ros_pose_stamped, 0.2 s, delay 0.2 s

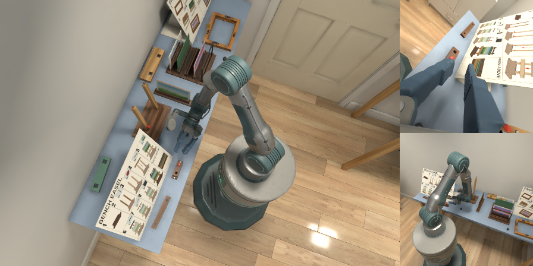R 384 -89 99, 43 70 -58, 89 -20 42, 26. Base. Camera 428 329 1525, -10 -33 -94, -99 5 9
pose: {position: {x: 0.3844, y: -0.0891, z: 0.0988}, orientation: {x: -0.632, y: -0.623, z: -0.448, w: 0.110}}
gripper: {position: 0.0263}
base: {forward: 0.0000, left: 0.0000, turn_left: 0.000}

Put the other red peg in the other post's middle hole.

pose: {position: {x: 0.3756, y: -0.0714, z: 0.0993}, orientation: {x: -0.696, y: -0.510, z: -0.463, w: 0.204}}
